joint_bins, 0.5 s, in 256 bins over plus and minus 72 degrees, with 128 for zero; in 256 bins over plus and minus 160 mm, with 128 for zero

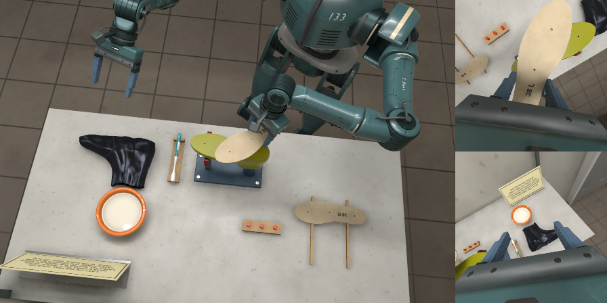R joints 69 45 -32 88 -123 88 13, 626 -328 400, 70 12 -71, 17 -98 0, 90. L joints 99 26 -87 102 -92 89 61, 465 52 289, 20 -5 -98, -26 -96 -1, 58. Torso joints 444. Base. Camera 927 213 1346, -32 -18 -93, -57 82 4

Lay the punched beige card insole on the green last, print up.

128 128 128 128 128 128 128 209 123 117 129 117 128 122 86 125 128 128 128 128
